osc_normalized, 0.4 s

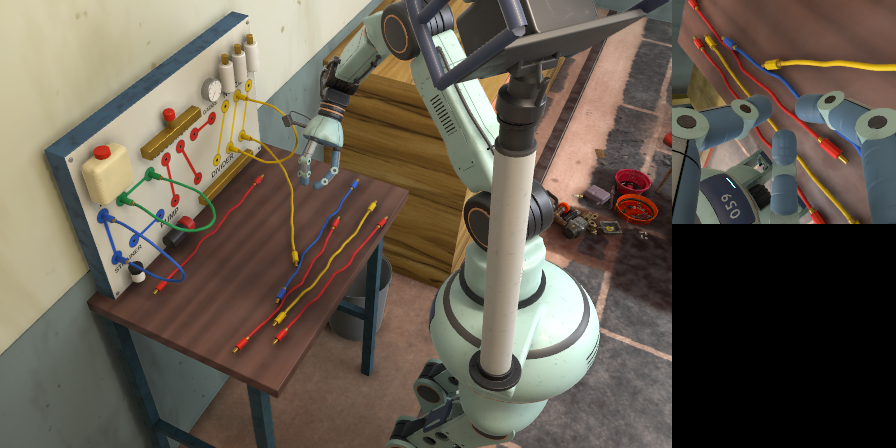R 439 -86 970, -2 70 -71, -6 -71 -70, 20, tips 0 -18 147, 16 8 146, -15 9 147. Base. Camera -132 911 1948, 32 -64 -70, -89 -45 1

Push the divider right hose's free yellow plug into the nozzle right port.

[-0.021, 0.399, -0.205, -0.131, -0.113, 0.652, 0.72, 0.000, 0.000, 0.000, 0.000, 0.000, 0.000, 0.000, 0.000, 0.000, 0.000, 0.000, 0.000]
